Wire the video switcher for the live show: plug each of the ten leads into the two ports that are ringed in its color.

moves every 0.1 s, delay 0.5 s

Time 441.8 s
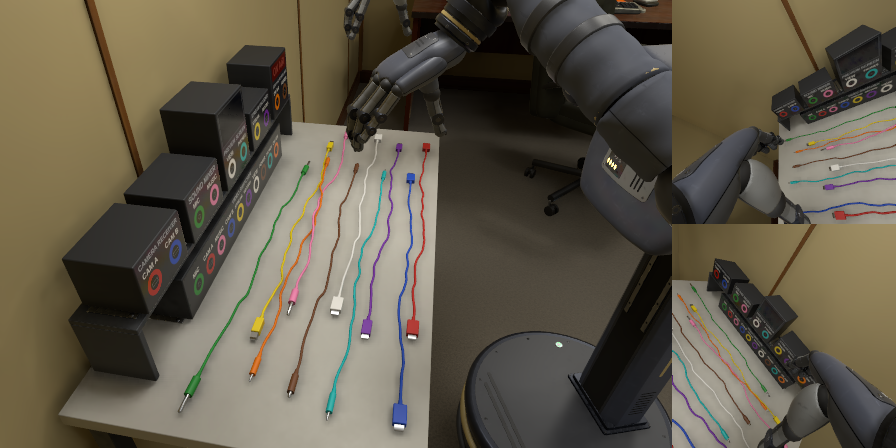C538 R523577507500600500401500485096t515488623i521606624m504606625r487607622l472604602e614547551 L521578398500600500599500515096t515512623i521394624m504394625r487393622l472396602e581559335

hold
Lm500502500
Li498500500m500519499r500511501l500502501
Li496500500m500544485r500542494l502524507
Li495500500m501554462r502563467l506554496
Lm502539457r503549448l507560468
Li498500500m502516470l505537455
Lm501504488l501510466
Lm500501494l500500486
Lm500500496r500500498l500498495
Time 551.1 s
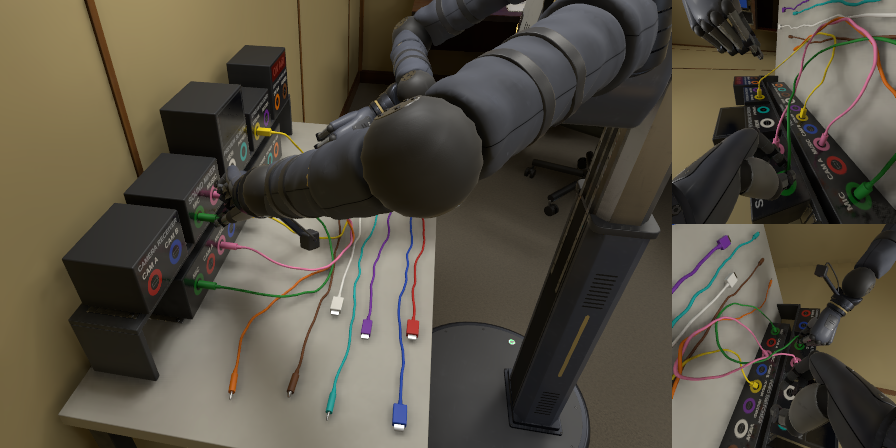C538 R495625458436566541446500416013t515528624i515566626m506544574r490541566l479540559e545590539 L450629418427567514480499402000t518459624i517444626m507455563r490457556l478458551e516551334

R500500500 L499500500499500500500t497498498i500506497m500500503r500502503l501502502
R500500500t500497500 L499500501t497511500i499492499m500503507r500501505l500501505
R500500501 L499500500t497516500i499487499m500503508r500501506l501501505
R502500505 L503498499t498516501i499486500m500501507r500501504
R504500510500501500500 L510497498500499500500t499508500m500499504r500500502l500500502
R507500519500502500500 L519495498500496500500t500502500i500498500r500500502l500500502e501484497
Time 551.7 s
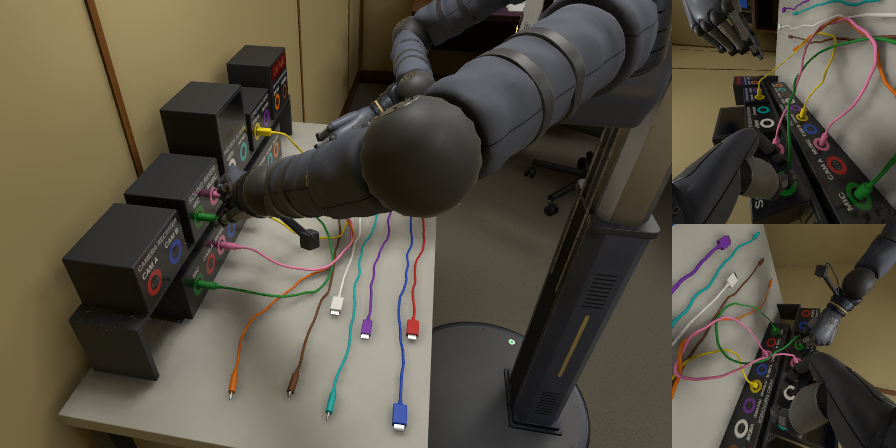C538 R495625458436566541446500416014t515527624i515567626m506544574r490541566l479540559e545590539 L450629418427567515480499402000t518459624i516444626m507455563r490457556l478458551e516551334

R510501529500503500500 L528493497500492500500r500500502e500477498
R513502539500503500500 L537490495501489501500r500500502e506480492
R515501545500504500500 L544490492500486500500i500501500l500500501e514492485
R515501546500504500500 L546492488500485500500r500501501e522507480
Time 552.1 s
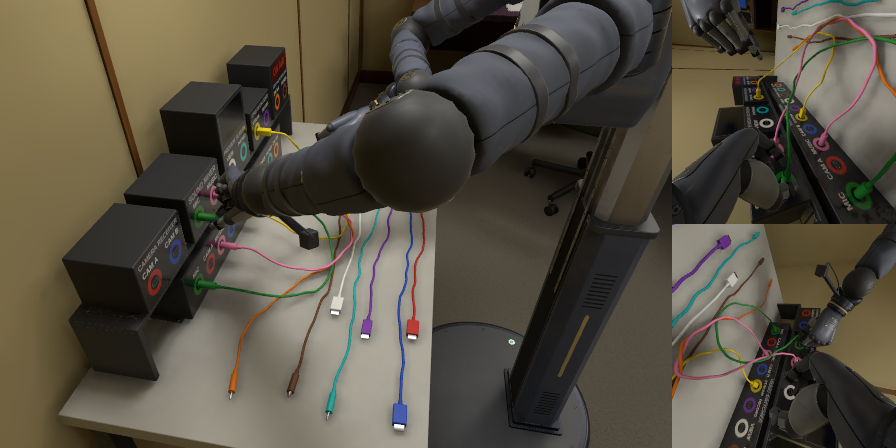C538 R495625459437566541446500416018t515524624i515569626m506544574r490541566l479540559e545590540 L450629418427567514480498402013t515474624i515432625m507458572r490459562l479460556e515549334

R515501546500504500500 L545495483500484500500r500501501l501501501e528516476
R515502546500504500500 L539499475500483500500e534523476
R515502546500504500500 L533503469500484501500e537521477
R514502541501504500500 L525506469500486501500e532514482
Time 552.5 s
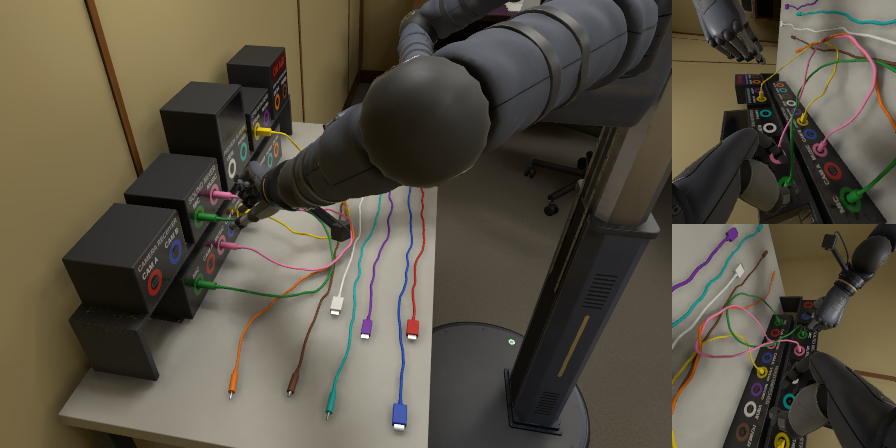C538 R499625471438566543443500418018t515524624i515569626m506544574r490541566l479540559e552588550 L461626416426566507490499400017t515476624i515430625m507457574r490459565l478460558e517542332

R511501533501503500500 L517506473500489501500e521505490
R507501523500502500500 L510506480500492501500
R504501514 L505504488500495501500
R501500506500501500500 L502502495
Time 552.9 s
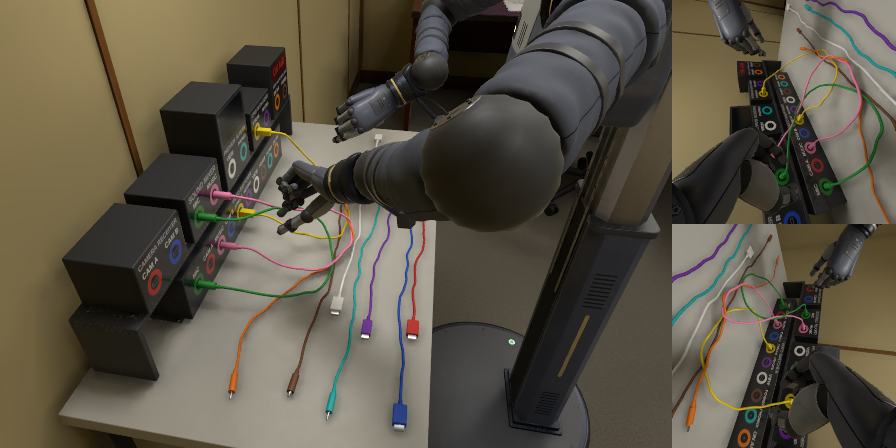C538 R506626491441566546438500421018t515524624i515569626m506544574r490541566l479540559e567580565 L480624408426567489514499401017t515476624i515430625m507457574r490460566l479461559e529547322

R500500502
hold
hold
L500500500 B500500495
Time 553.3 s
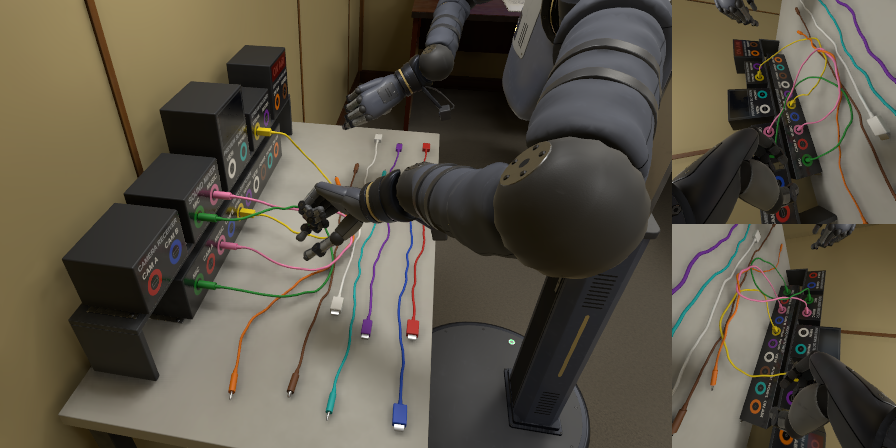C538 R511626506443566549435500424018t515524624i515569626m506544574r490541566l479540559e579572574 L489626396428566477531500405017t515476624i515430625m507457574r490460566l479461559e539551316

B500500481
B500500462
R501500501 L500500502 B500500448
R501500502 B500500444
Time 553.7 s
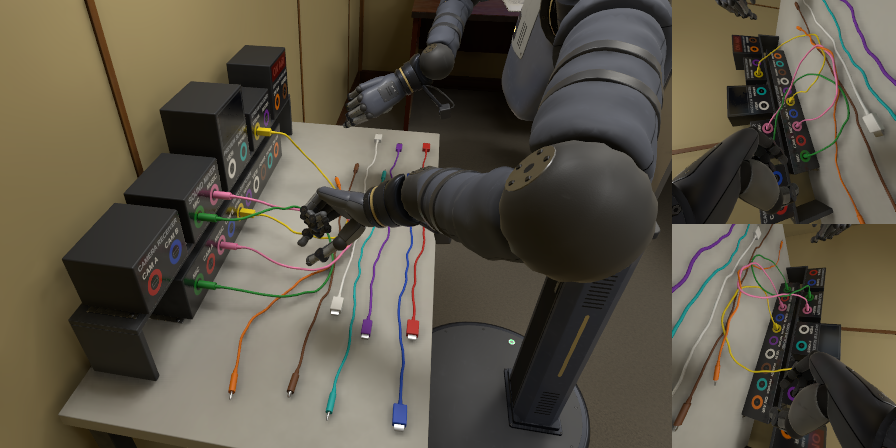C538 R511627507443566550434500425018t515524624i515569626m506544574r490541566l479540559e581571575 L489626395428565475532500405017t515476624i515430625m507457574r490460566l479461559e540551316

B500500450
B500500464
B500500483
R499499498 L500500498
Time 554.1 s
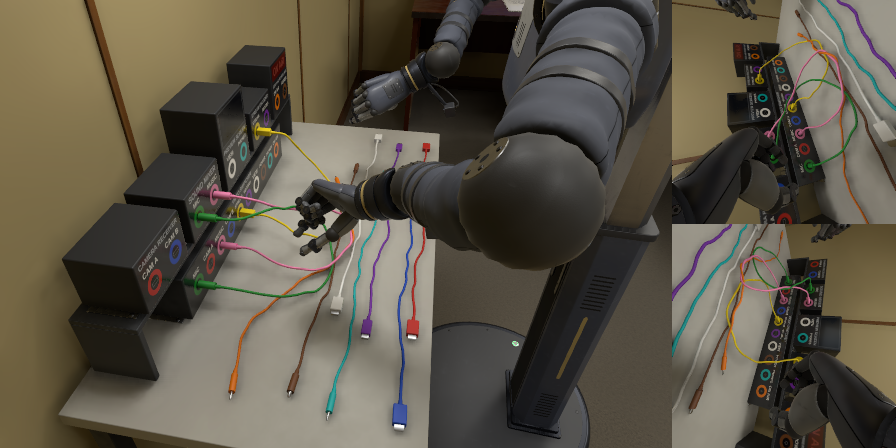C538 R516626514447566554429500430018t515524624i515569626m506544574r490541566l479540559e588571576 L486627403427565481525500403017t515476624i515430625m507457574r490460566l479461559e533551320

hold
L500500499
hold
hold
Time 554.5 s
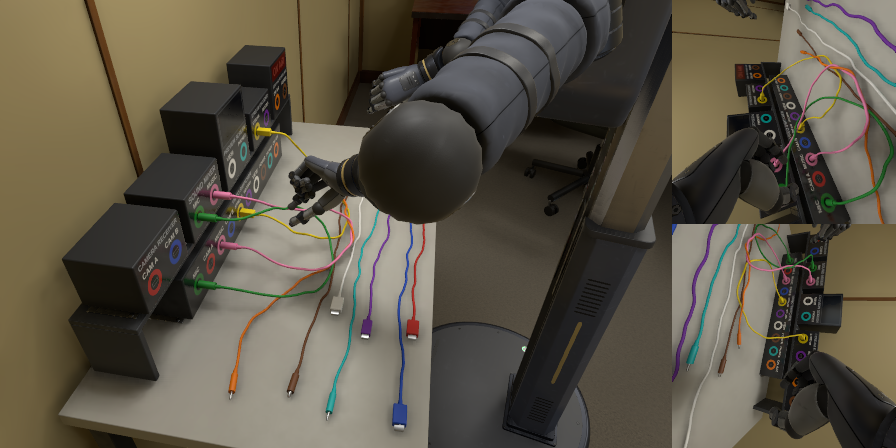C538 R527627526454566560420500440018t515524624i515569626m506544574r490541566l479540559e608571577 L482626420425565490512500401017t515476624i515430625m507457574r490460566l479461559e516551332

hold
hold
L500501497500498500500t500499500
L500502495500496500500t501494499i501505499r500500499
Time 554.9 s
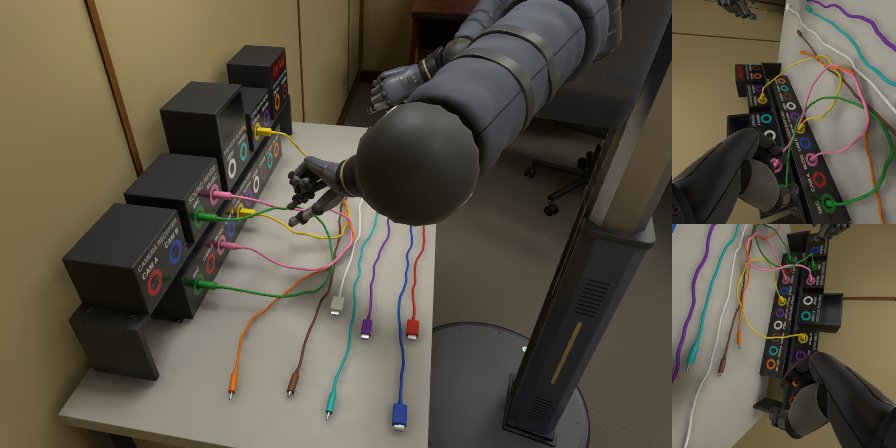C538 R527626525455566560420500440018t515524624i515569626m506544574r490541566l479540559e609571577 L482627419425565491512500401017t515476624i515430625m507457574r490460566l479461559e516551332

L501503491500493501500t500497500i500503500r500500501
L500504486500489502500t500497500i500503500r500499500
L500506481500485502500t501492498i501508498m500500498r500500498l500500498
L500507478499483502500t500499500i500501500m500500501r499500500l500499500
L500508476499482502500t500495499i500505499m499500500r500500499l500500499
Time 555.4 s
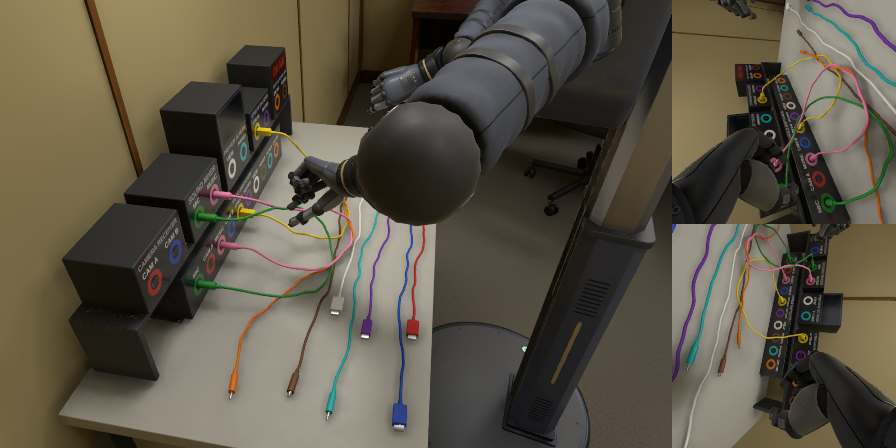C538 R527626525454566560420500440018t515524624i515569626m506544574r490541566l479540559e609571577 L482627419425565490514500401017t515476624i515430625m507457574r490460566l479461559e516551332

L500508476499481502500t499503501i499497501m499500502r500500501l500500501
L500508477499482502500t500497500i500503500m499500500
L500508477499482502500t499503501i499497501m500500501
L499508477500482502500t500503501e493507508
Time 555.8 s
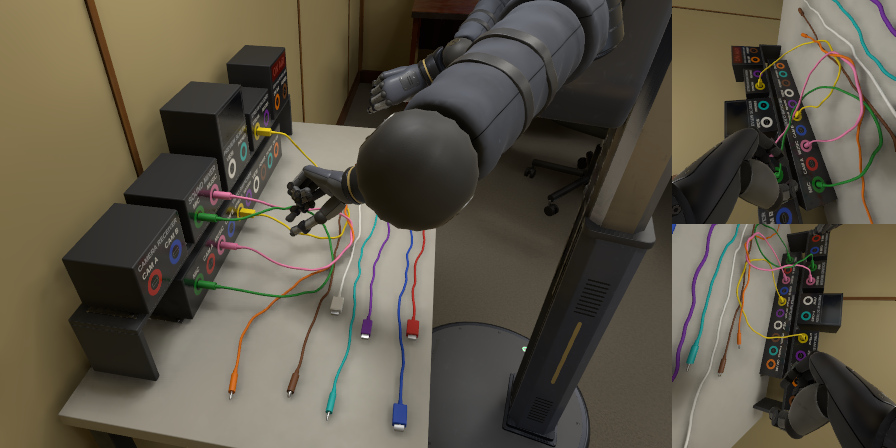C538 R527626525454566560420500440018t515524624i515569626m506544574r490541566l479540559e609571577 L482629412426564478529501404008t515470624i516436625m507457573r490459565l479461559e516553332

L499508476500482502500
L499507476499481502500
L500508476499481501500
L499507478499482501500
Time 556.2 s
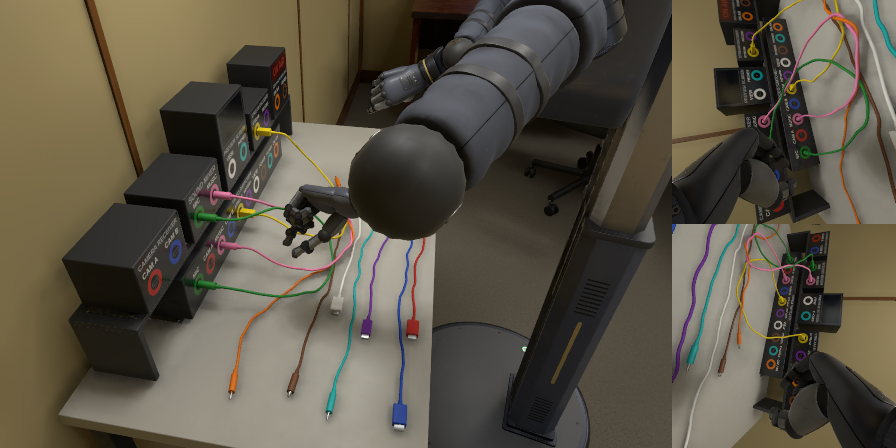C538 R527626525454566560420500440018t515524624i515569626m506544574r490541566l479540559e609571577 L483632401433562459553501415006t515468624i516437625m506457574r490460566l479461559e514557334

L497507479499482502500
L496508481499482502500
L495507483499482502500
L494507485500482502500
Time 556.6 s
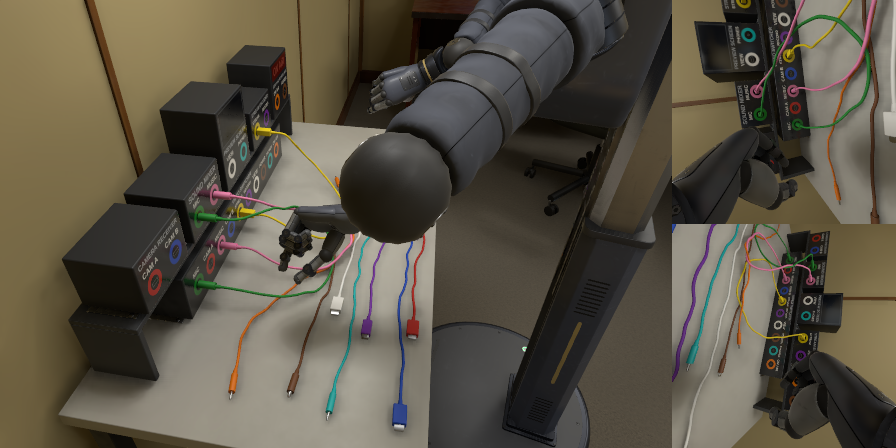C538 R527626525454566560420500440018t515524624i515569626m506544574r490541566l479540559e609571577 L483635390445560442574502433010t515471625i515435625m506457574r490460566l478461559e512560337

L493508486500482502500
L489511484499484501500e494505508
L482515481499486501500e495503506
L471520482500489501500e495505508
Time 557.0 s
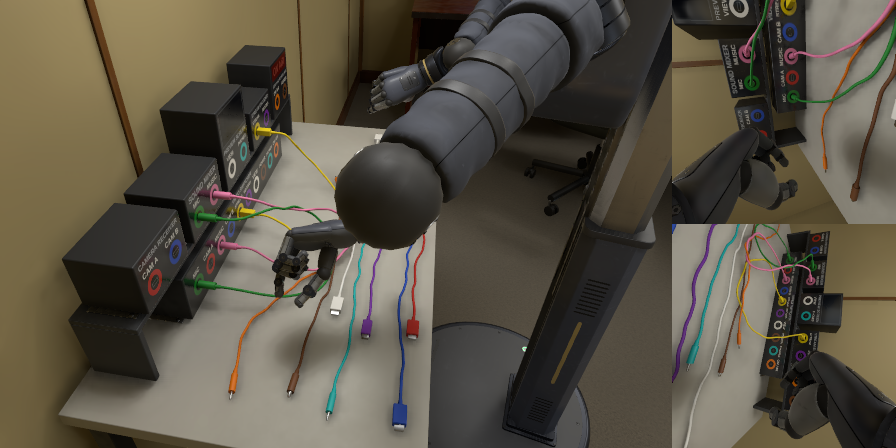C538 R527626525454566560420500440018t515524624i515569626m506544574r490541566l479540559e609571577 L482638380462558428589504455010t515471625i515435625m506457574r490460566l478461559e511564339

L464524485500491501500e493507512
L463522491500493501500
L467518497500495501500
L477513500500497500500
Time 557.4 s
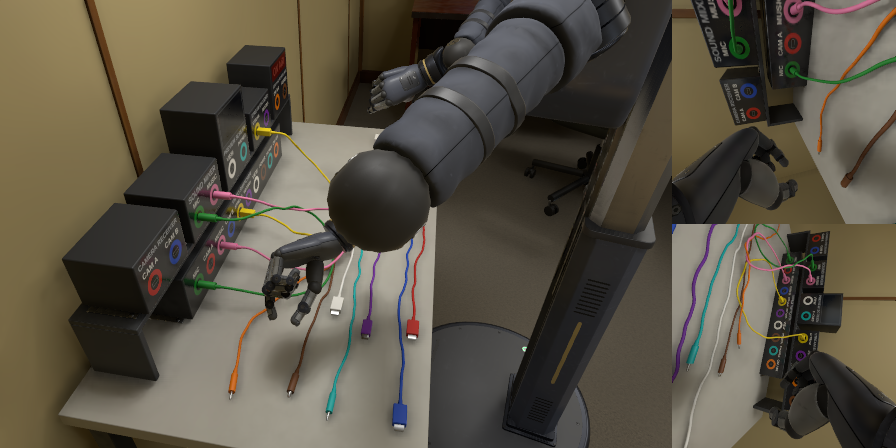C538 R527626525454566560420500440018t515524624i515569626m506544574r490541566l479540559e609571577 L480642373480557420598506480010t515471625i515435625m506457574r490460566l478461559e509567343

L486508501500498500500
L494503500
hold
hold
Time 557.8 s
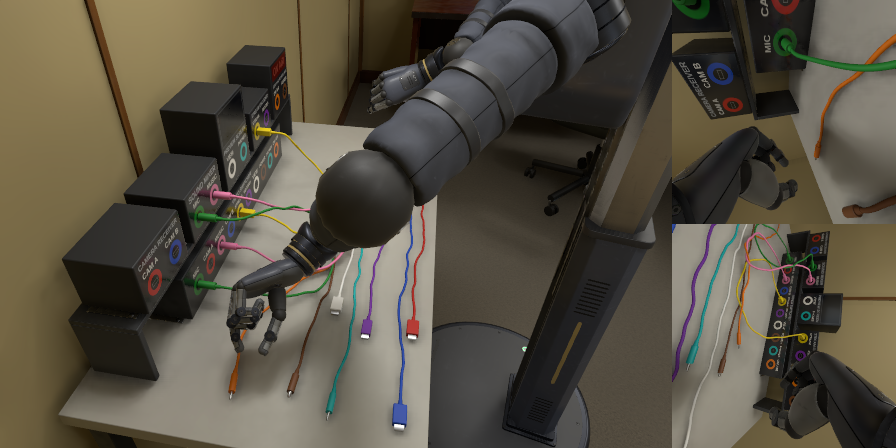C538 R527626525454566560420500440018t515524624i515569626m506544574r490541566l479540559e609571577 L466652367491556418600507495010t515471625i515435625m506457574r490460566l478461559e506570348

L500500500
hold
L500503499
L500507498
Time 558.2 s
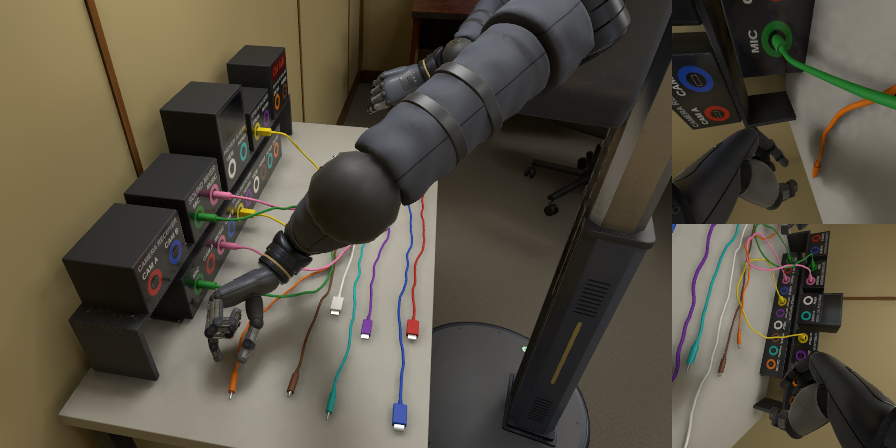C538 R527626525455566560420500440018t515524624i515569626m506544574r490541566l479540559e609571577 L459656367495556417600507499010t515471625i515435625m506457574r490460566l478461559e505573352

L500513496501499501500
L499518495501498501500
L499521496
L500520498
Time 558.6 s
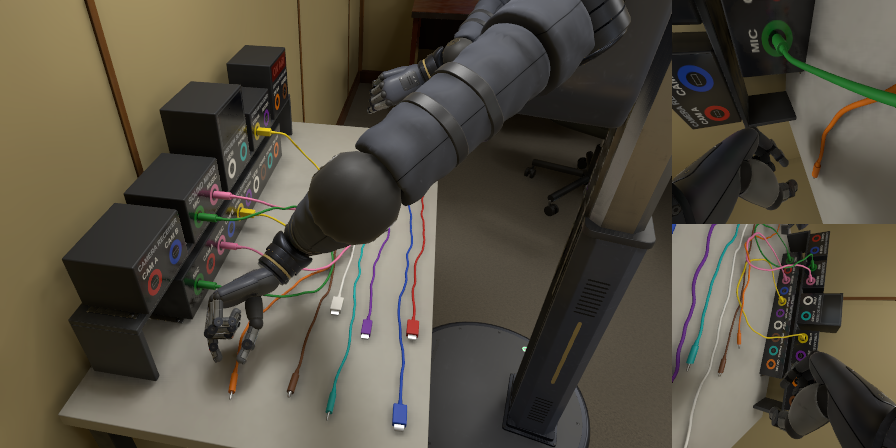C538 R527626525454566560420500440018t515524624i515569626m506544574r490541566l479540559e609571577 L459656367494556417600508498010t515471625i515435625m506457574r490460566l478461559e505573352

L501515499
L500509500
L500505500
hold
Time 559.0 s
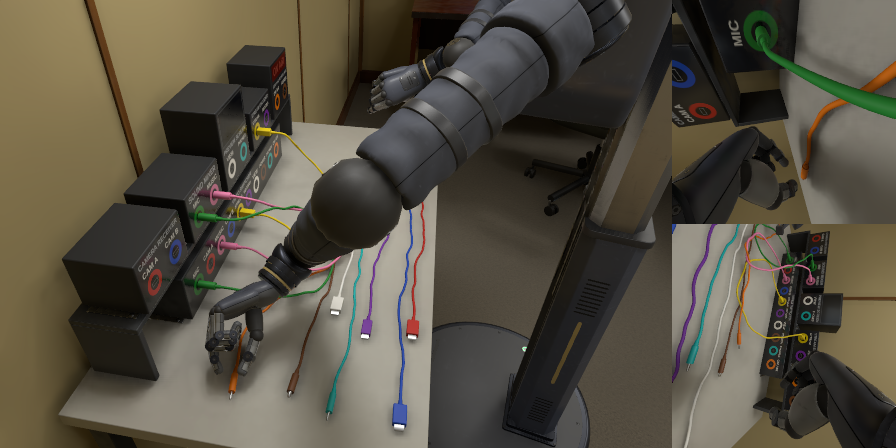C538 R527626525454566560420500440018t515524624i515569626m506544574r490541566l479540559e609571577 L459662365495557418600508500010t515471625i515435625m506457574r490460566l478461559e505575353

hold
L500496499t505501500e497495499
L500489499
L500479499
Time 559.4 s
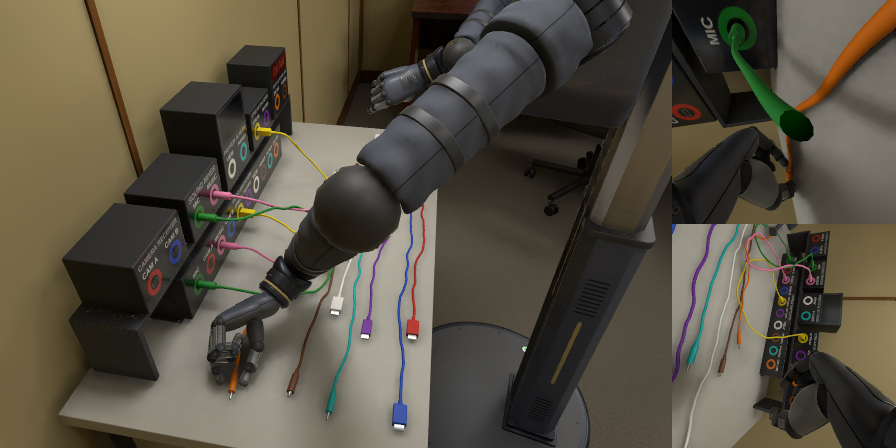C538 R527626525454566560420500440018t515524624i515569626m506544574r490541566l479540559e609571577 L459667365495557418600509500010t512471624i515435625m506457574r490460566l478461559e506579356

L501473500t499500500
L500475500
L500483499
L500492499
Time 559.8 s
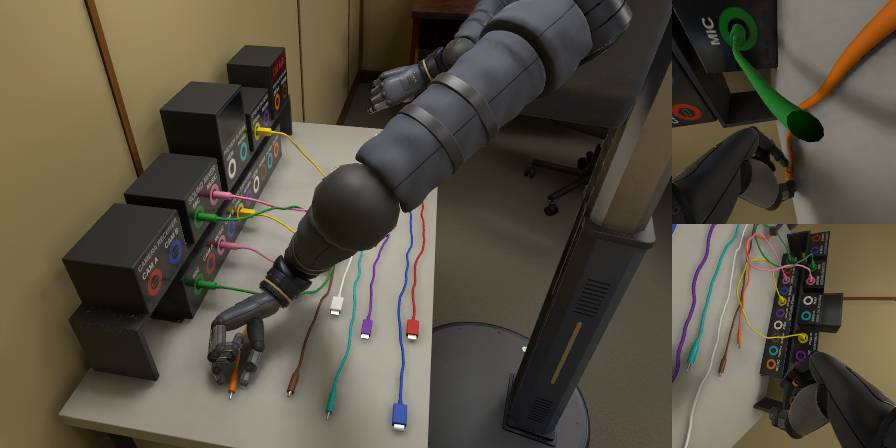C538 R527626525455566560420500440018t515524624i515569626m506544574r490541566l479540559e609571577 L459666365495557418600508500010t515471624i515435625m506457574r490460566l478461559e505579356

hold
hold
L500503500
L500507501
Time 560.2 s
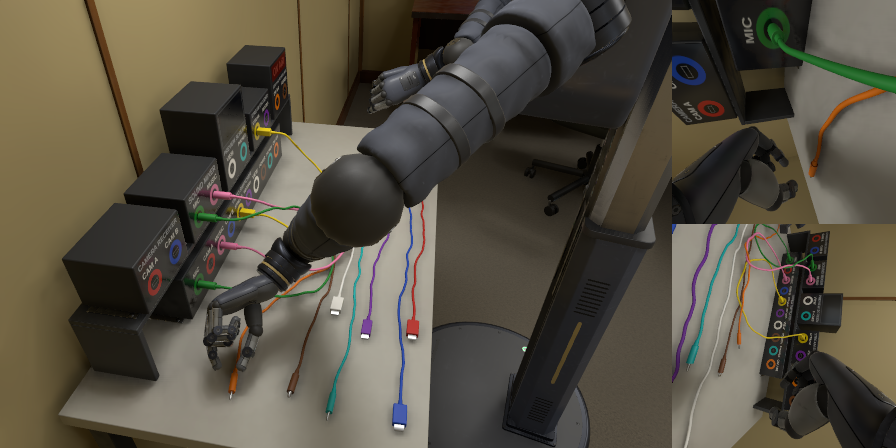C538 R527626525454566560420500440018t515524624i515569626m506544574r490541566l479540559e609571577 L459657365495557418600509500010t515472624i515435625m506457574r490460566l478461559e505573351

L500514501500500499500
L501519501
L501521501
L501520501e498511512
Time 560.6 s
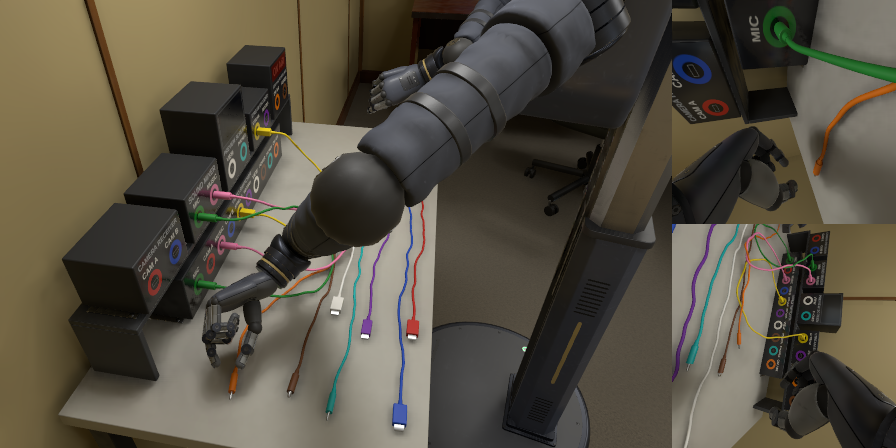C538 R527626525454566560420500440018t515524624i515569626m506544574r490541566l479540559e609571577 L459656364495557418600508500010t515472624i515435625m506457574r490460566l478461559e505572350

L501515500
L500509500
L500505500
L500503500500500500500
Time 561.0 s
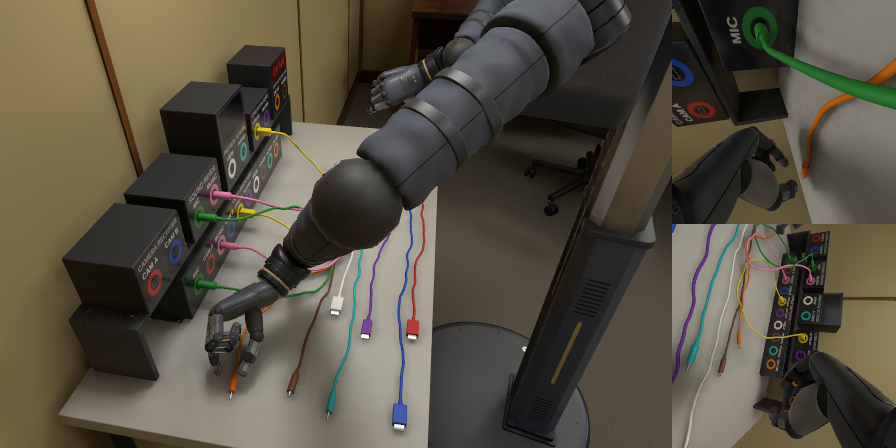C538 R527626525454566560420500440018t515524624i515569626m506544574r490541566l479540559e609571577 L459662365496557418600507500010t515472624i515435625m506457574r490460566l478461559e505575353

Lt504500500
hold
L500501499t504496500i500504500
Li501505500
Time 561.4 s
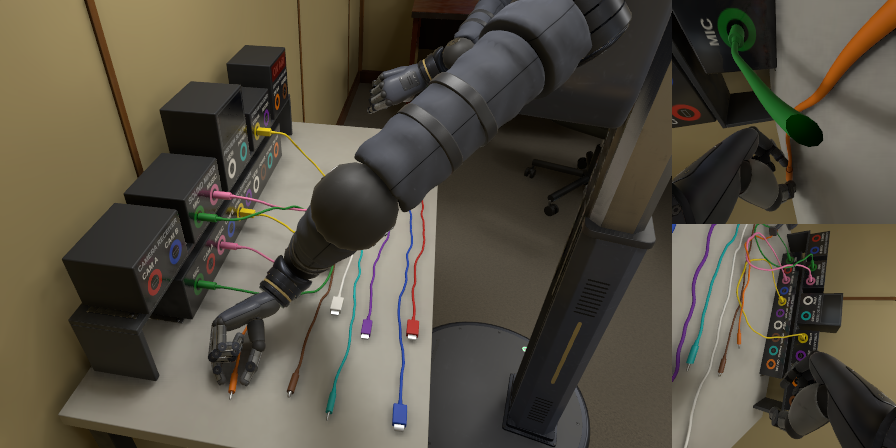C538 R527626525454566560420500440018t515524624i515569626m506544574r490541566l479540559e609571577 L459667365496557418600508500010t512471624i515435625m506457574r490460566l478461559e505579357

Li501505500
Lt503496501i501506500
L500501499t503496501i501507500
Lt503495500i501508499
Lt503493500i501509499
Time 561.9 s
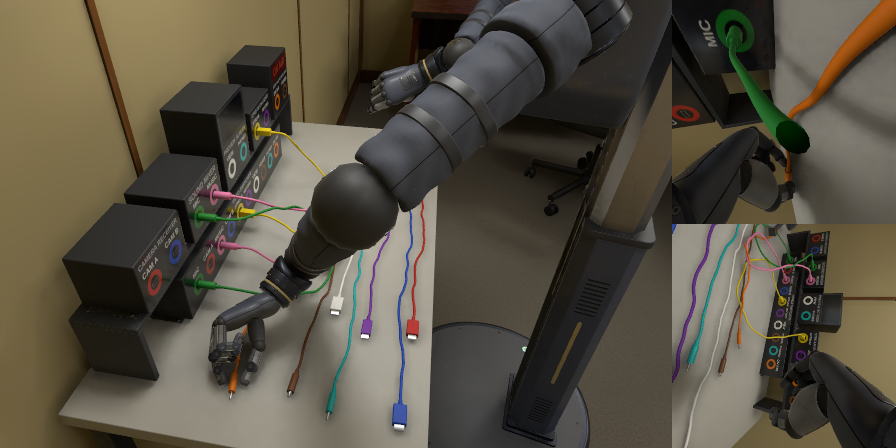C538 R527626525454566560420500440018t515524624i515569626m506544574r490541566l479540559e609571577 L459668365496556417600508500010t512471624i515436626m506457574r490460566l478461559e505579357

Lt502493500i501508499
Lt503495499i501506498m500500499
Lt503493497i502509496m500500497r500500497l501500498
hold
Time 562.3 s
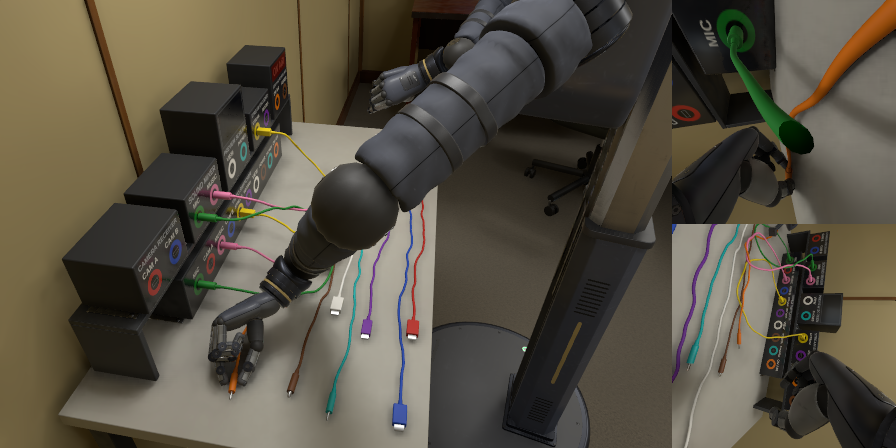C538 R527626525454566560420500440018t515524624i515569626m506544574r490541566l479540559e609571577 L459667365496556417600508500004t512467625i515440627m506457574r490460566l478461559e505579357

Li501507497m500500497r500500497l501500497
Li501508497m500500497r500500497
Lm500500497l500500498
hold
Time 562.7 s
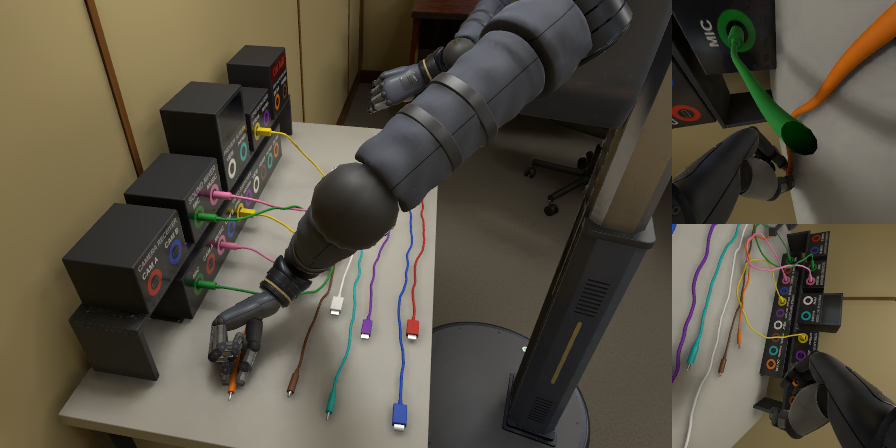C538 R527626525454566560420500440018t515524624i515569626m506544574r490541566l479540559e609571577 L459667365496556418600508500000t512465626i516443627m506457574r490460566l478461559e505579357

Lm500500497r500499498l500499498
hold
L501500500
L501498500
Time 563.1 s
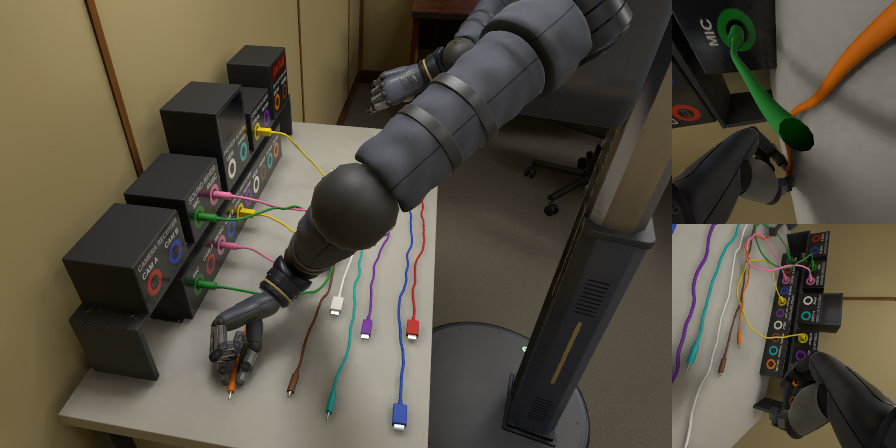C538 R527626525454566560420500440018t515524624i515569626m506544574r490541566l479540559e609571577 L459667365496556418600508500000t513464624i516443626m506457571r490460563l479461557e505579357

L501494501
L500490502t501495499i501506498r500499500
L500488503m500500501
L501487503l500500501
L501490502r500500501
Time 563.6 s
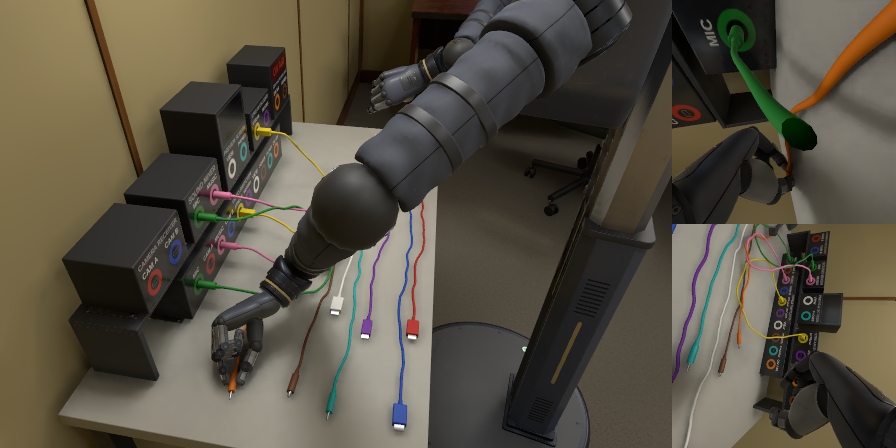C538 R527626525454566560420500440018t515524624i515569626m506544574r490541566l479540559e609571577 L459667365496556418600508500000t513464624i516443626m506456567r490459560l479460554e505579357

L500494502
L500497501
hold
hold
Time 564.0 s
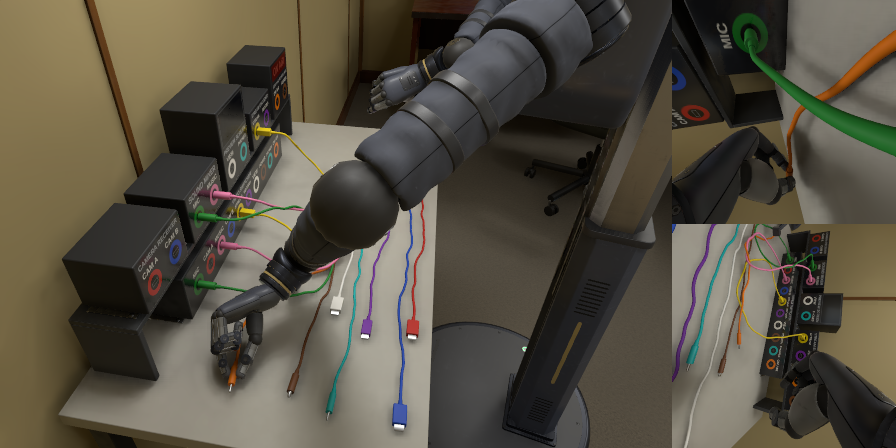C538 R527626525454566560420500440018t515524624i515569626m506544574r490541566l479540559e609571577 L459663366496557418600508500000t514465625i516444626m506456567r490458560l479460554e505577355

R500500501500499500500 L505497502500501500500
R499500503 L511494504500503500500t500492498i501507498
R498500507500497500500 L522488507499507500500i501508498m500500499r499500499l500500499
R497499509500495500500 L532483510499510500500r499499498
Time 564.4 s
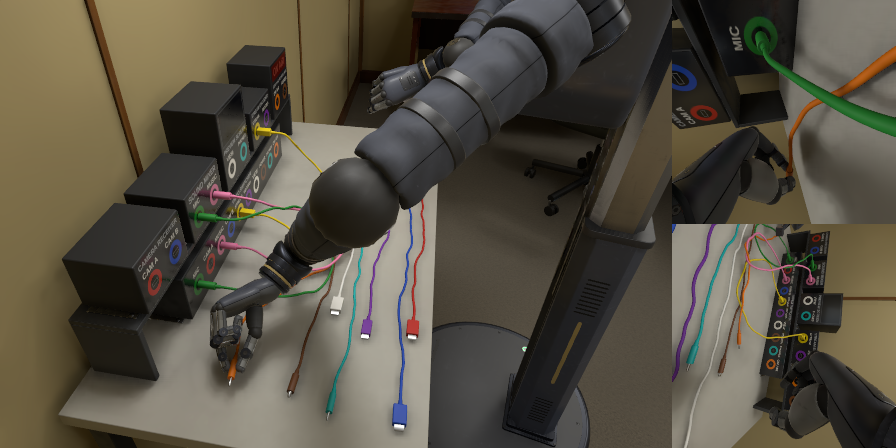C538 R527626525454566560420500440018t515524624i515569626m506544574r490541566l479540559e609571577 L459661366496557418600508500000t514465625i516444626m506456568r490459560l478460555e505576354

R496499513500494500500 L540479513499512499500t500492497i502509497m500499498l500499498e506489485
R495500516500492500500 L545476515499514499500t500490497i502511496m500499498r500499498e506490486
R493500519500490500500 L547474515499514500500t501489497i502512496m500499498r500499498l501499498e507493487
R492500521500490500500 L548474515499514500500t501487496i502513495m500500498e507497490
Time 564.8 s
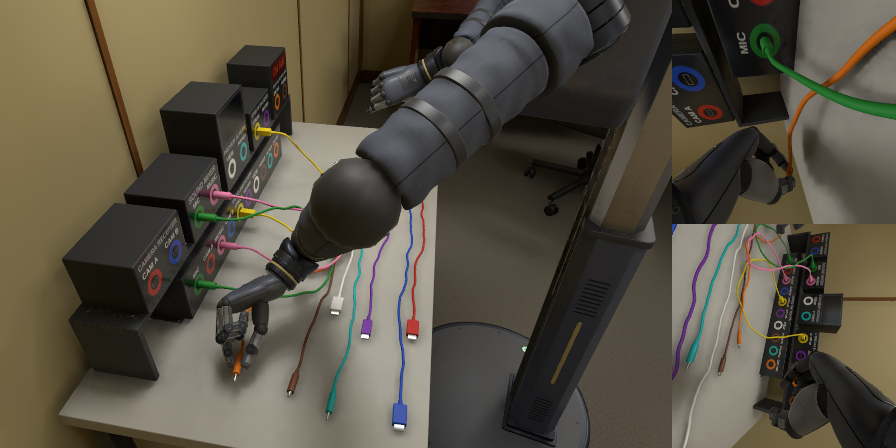C538 R526626526454566560421500438018t515524624i515569626m506544574r490541566l479540559e609571577 L462659368493556418600508497000t514465625i516443626m506456568r490459560l478460555e505575353

R492499522500489500500 L547475518499515499500t501486495i502514495m500500498r500500498l500500499
R492499521500489500500 L544477521499515499500t502485495i503516494r500500499l500500499e511509494
R493499519499490500500 L536482522499513499500e523520489
R494500516499492500500 L527486522499511499500e530525488
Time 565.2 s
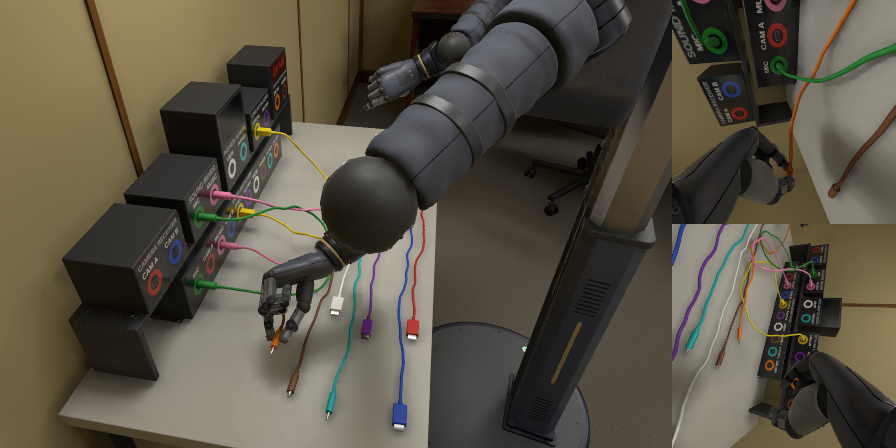C538 R524626532448565554428500430018t515524624i515569626m506544574r490541566l479540559e614565579 L479649374478556420597507478000t513465624i516444626m506455565r490458558l478459553e508571347

R495500514500493500500 L522488523499510500500i501515494e529525491
R494499517500491500500 L522488531499512500500e523528501
R492500521500490500500 L522489541499515500500t503487496i500513495r500499499e516531510
R491500523500489500500 L519490548500517500500t504486495i501514494e516533516
